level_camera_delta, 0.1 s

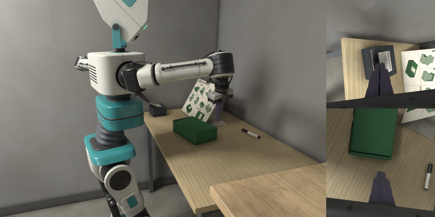R 290 400 1101, 2 97 25, 87 -14 47, 0. L -127 440 1633, 60 70 40, 66 -71 24, 0. Base. Camera 1342, -1 29 96, 100 2 0

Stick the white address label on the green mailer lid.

R500500500 L499477499500500500499 B500500500
